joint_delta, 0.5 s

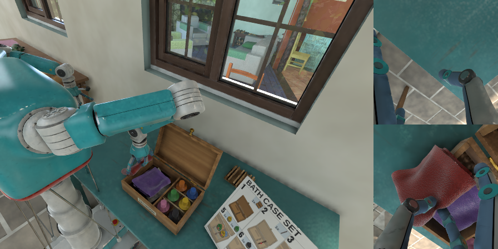R joints 94 57 -127 133 -116 45 10, 289 -242 125, 0 3 -100, -1 -100 -3, 8, tips 0 -8 124, 73 0 123, 0 13 125, -73 0 123. L joints 35 81 -53 127 -101 72 -37, 326 337 159, 0 -13 -99, 0 -99 13, 84, tips 0 15 123, 94 0 111, 0 -83 118, -96 0 108. Torso joints 554. Base. Camera -80 -699 811, 67 42 -61, 59 -80 10

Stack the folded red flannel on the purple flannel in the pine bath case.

R465577510502496527430492t500503499i501500500m500491496r499500500 L500500500500500500500499t500500500i501500499m500500500r500500500 B500500500
